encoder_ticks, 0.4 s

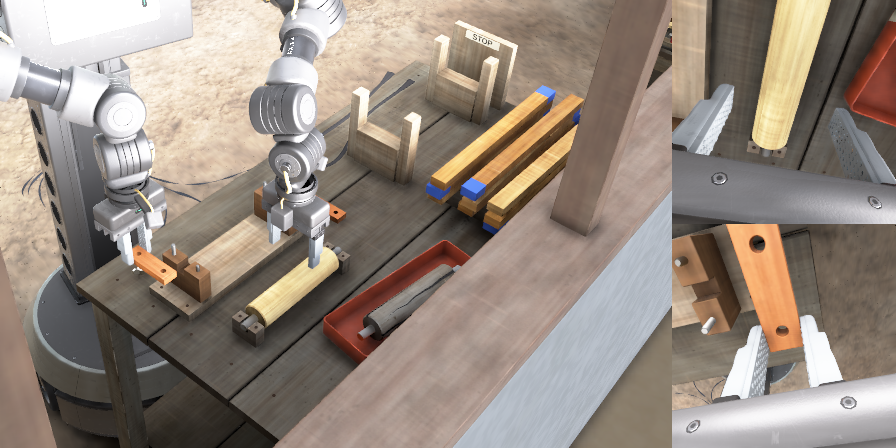R joints 106 14 -121 101 -61 10 -22, 517 -134 139, 0 0 -100, 29 -96 0, 28. L joints 96 2 -116 56 -72 19 73, 636 104 129, 0 0 -100, 96 29 0, 80. Torso joints 759. Base. Camera 1535 -482 1164, -59 44 -67, 56 83 6
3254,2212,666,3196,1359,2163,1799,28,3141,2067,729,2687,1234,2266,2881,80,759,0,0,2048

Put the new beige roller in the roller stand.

3254,2212,665,3194,1359,2164,1798,0,3123,2062,724,2673,1245,2261,2876,76,759,0,0,2048
